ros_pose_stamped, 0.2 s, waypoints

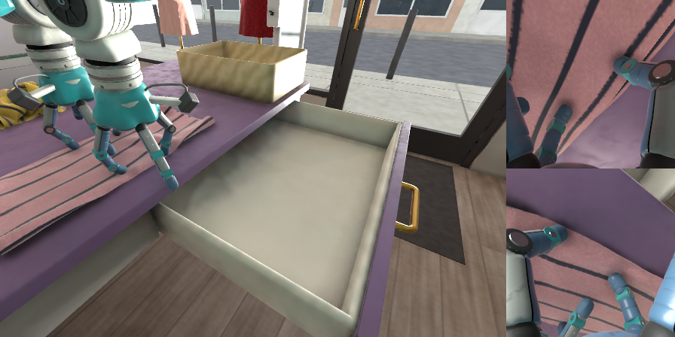R 499 77 813, 8 6 -99, -50 86 1, 58, tips 0 -36 123, 96 0 108, 0 36 123, -96 0 108. L 599 176 813, 1 1 -100, -50 86 0, 58, tips 0 36 123, 96 0 108, 0 -36 123, -96 0 109. Base. Head -15 38. Camera 160 -23 1026, 76 -20 -61, -26 -97 0
right_pose: {position: {x: 0.4985, y: 0.0771, z: 0.8127}, orientation: {x: -0.260, y: 0.964, z: 0.018, w: 0.048}}
right_gripper: {position: 0.0581}
right_thumb: {thumb_x: 0.0000, thumb_y: -0.0359, thumb_z: 0.1230}
right_index: {index_x: 0.0962, index_y: 0.0000, index_z: 0.1084}
right_middle: {middle_x: 0.0000, middle_y: 0.0356, middle_z: 0.1230}
right_ring: {ring_x: -0.0965, ring_y: 0.0000, ring_z: 0.1084}
left_pose: {position: {x: 0.5994, y: 0.1762, z: 0.8130}, orientation: {x: -0.261, y: 0.965, z: 0.002, w: 0.003}}
left_gripper: {position: 0.0582}
left_thumb: {thumb_x: 0.0000, thumb_y: 0.0359, thumb_z: 0.1230}
left_index: {index_x: 0.0965, index_y: 0.0000, index_z: 0.1084}
left_middle: {middle_x: 0.0000, middle_y: -0.0358, middle_z: 0.1229}
left_ring: {ring_x: -0.0959, ring_y: 0.0000, ring_z: 0.1087}
base: {forward: 0.0000, left: 0.0000, turn_left: 0.000}
head: {pan: -0.262, tilt: 0.662}

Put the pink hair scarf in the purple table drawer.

right_pose: {position: {x: 0.4986, y: 0.0766, z: 0.8073}, orientation: {x: -0.261, y: 0.964, z: 0.016, w: 0.046}}
right_gripper: {position: 0.0304}
right_thumb: {thumb_x: 0.0000, thumb_y: -0.0204, thumb_z: 0.1231}
right_index: {index_x: 0.0962, index_y: 0.0000, index_z: 0.1088}
right_middle: {middle_x: 0.0000, middle_y: 0.0210, middle_z: 0.1230}
right_ring: {ring_x: -0.0967, ring_y: 0.0000, ring_z: 0.1081}
left_pose: {position: {x: 0.5997, y: 0.1766, z: 0.8108}, orientation: {x: -0.259, y: 0.966, z: 0.002, w: 0.005}}
left_gripper: {position: 0.0303}
left_thumb: {thumb_x: 0.0000, thumb_y: 0.0201, thumb_z: 0.1232}
left_index: {index_x: 0.0960, index_y: 0.0000, index_z: 0.1084}
left_middle: {middle_x: 0.0000, middle_y: -0.0211, middle_z: 0.1230}
left_ring: {ring_x: -0.0951, ring_y: 0.0000, ring_z: 0.1089}
